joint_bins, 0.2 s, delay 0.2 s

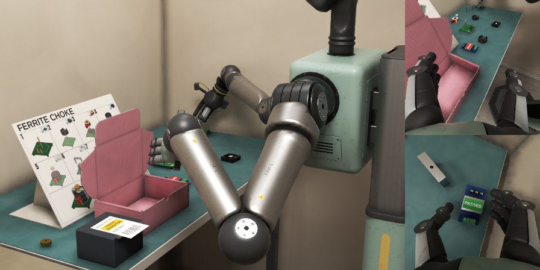R joints 55 13 39 54 10 -80 17, 764 -550 897, 57 4 -82, 33 -93 18, 70, tips 0 -47 145, 23 41 146, 0 41 146, -23 41 146. L joints -9 54 26 143 -68 6 157, 419 179 1015, 46 -75 -48, -88 -46 -12, 126, tips 0 76 145, 23 -74 147, 0 -74 147, -23 -74 147. Torso joints 686. Base. Camera -375 1505 1530, 46 -84 -28, -88 -48 0

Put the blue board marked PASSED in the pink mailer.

128 128 128 128 128 128 128 132 128 129 128 128 127 128 128 127 128 128 127 128 128 128 128 128 128 128 128 255 128 128 128 128 128 128 128 128 128 128 128 128 128 128 128 128
